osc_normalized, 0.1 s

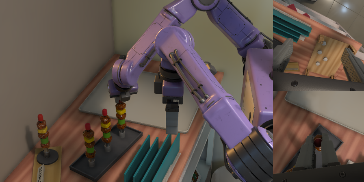R 539 -213 188, 20 -52 -83, -93 -36 0, 16. L 340 165 402, 0 0 -100, 0 100 0, 94. Base. Camera 313 1070 1089, 11 -82 -56, -99 -11 -3

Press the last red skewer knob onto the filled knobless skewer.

[-0.001, 0.001, 0.013, 0.000, 0.000, 0.000, 1.00, 0.000, 0.000, 0.000, 0.000, 0.000, 0.000, -1.00, 0.000, 0.000, 0.000]
